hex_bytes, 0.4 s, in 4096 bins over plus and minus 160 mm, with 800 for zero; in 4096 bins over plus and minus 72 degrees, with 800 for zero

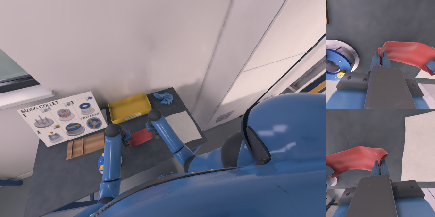R -72 766 354, -12 99 5, 90 9 42, 7. L -240 767 281, 3 99 13, 90 -8 42, 9. Base. Camera 848, 0 81 58, 100 0 0

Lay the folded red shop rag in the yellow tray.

A497F27157EB84A803F52A5E82471C816847809EEA800800800
